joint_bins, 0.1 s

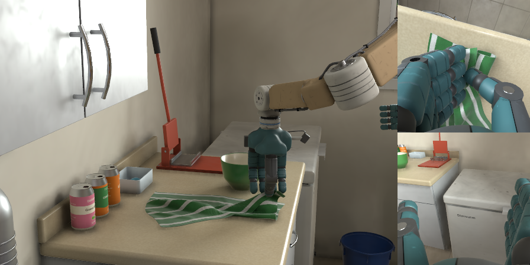R joints 29 35 23 122 -85 -27, 596 -352 1037, 52 84 -13, 85 -53 -2, 156, tips 0 -96 181, 43 93 184, 14 93 184, -14 93 184, -43 93 184. L joints -19 67 105 -115 78 158, 291 546 998, 0 -1 -100, -86 51 -1, 0, tips 0 14 181, 43 -7 184, 14 -7 184, -14 -7 184, -43 -7 184. Torso joints 739. Camera -901 1495 1521, 84 -50 -23, -51 -86 0

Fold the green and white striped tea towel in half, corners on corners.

128 128 128 128 128 128 255 128 128 128 128 128 128 128 128 128 128 128 128 128 128 128 132 119 125 120 132 125 0 128 128 128 128 128 128 128 128 128 128 128 128 128 128 128 128
